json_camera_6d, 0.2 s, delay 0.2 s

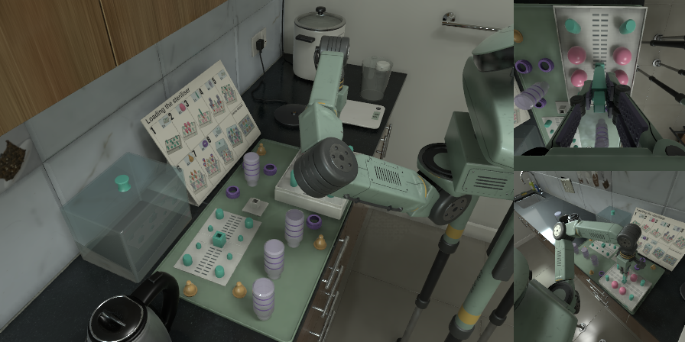R 194 -105 1139, 2 77 64, 90 26 -34, 19. Base. Camera 1701, -2 -77 -64
{"arm": {"position": [0.194, -0.105, 1.139], "rotation": [0.428, -0.583, 0.691, 0.904, 0.257, -0.343], "gripper": 0.019}, "base": [0.000, 0.000, 0.000]}

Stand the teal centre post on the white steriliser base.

{"arm": {"position": [0.194, -0.096, 1.145], "rotation": [0.428, -0.583, 0.691, 0.903, 0.250, -0.349], "gripper": 0.010}, "base": [0.000, 0.000, 0.000]}
